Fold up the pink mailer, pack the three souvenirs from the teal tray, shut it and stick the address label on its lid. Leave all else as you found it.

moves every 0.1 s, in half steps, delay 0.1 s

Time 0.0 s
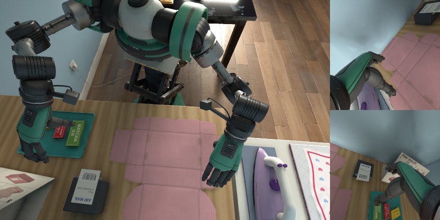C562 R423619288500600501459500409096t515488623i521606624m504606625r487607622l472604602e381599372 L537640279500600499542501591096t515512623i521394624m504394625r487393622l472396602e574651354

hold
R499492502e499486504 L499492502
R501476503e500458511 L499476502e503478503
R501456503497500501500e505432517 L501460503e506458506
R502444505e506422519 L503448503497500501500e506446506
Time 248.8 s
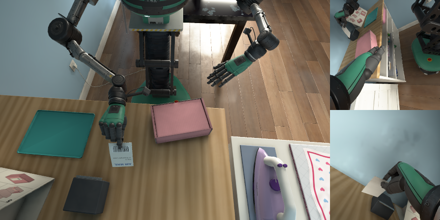C562 R464641294502564423502423436000t515541623i517551625m507544563r490543556l478541551e396616400 L575663385503600501595497532030t555396574i527356596m504347602r482355597l460378585e602622470

B471534498
B473531498
B476529498
B479526498
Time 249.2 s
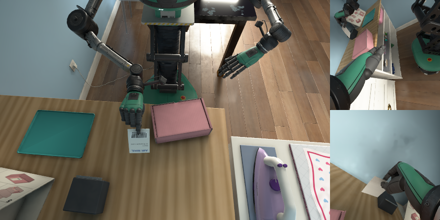C562 R478641306502564423502423436000t515541623i517551625m507545563r490543556l478541551e411616413 L589663396503600501595497532030t555396574i527356596m504347602r482355597l460378585e617622481

B482521499
Rt503509497 B486516499
B490512499
B494507500
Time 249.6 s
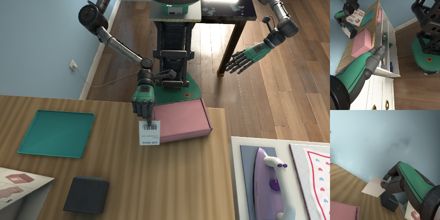C562 R486641313501564423501423436000t515541623i517551625m507545563r490543556l478541551e421616422 L598663403503600501595497531030t555396574i527356596m504347602r482355597l460378585e628622489

hold
hold
hold
hold
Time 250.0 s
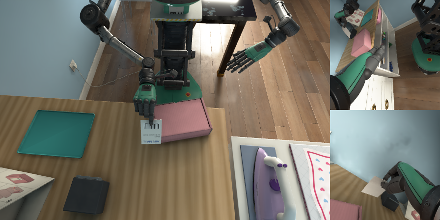C562 R487641313501564423501423436000t515541623i517551625m507545563r490543556l478541551e422616422 L599663403503600501595497531030t555396574i527356596m504347602r482355597l460378585e629622489

hold
R529498532499492496500 L482498466
R557500561502484490500 L461494431
R568502571502482488500 L453492413
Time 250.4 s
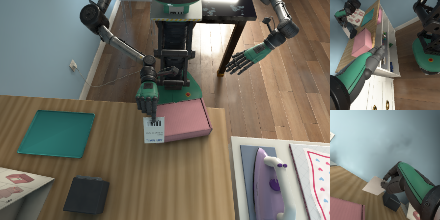C562 R491641318506564424502423436000t515541623i517551625m507545563r490543556l478541551e421616423 L596663399503600501595497531030t555396574i527356596m504347602r482355597l460378585e630622486

R569502569502482488500e494510511 L455492413
R568500571502482488500e495508509 L456492416
R566502571502482488500e498514510 L456492416497498501500
R553522564502484490500e502522513 L454494415
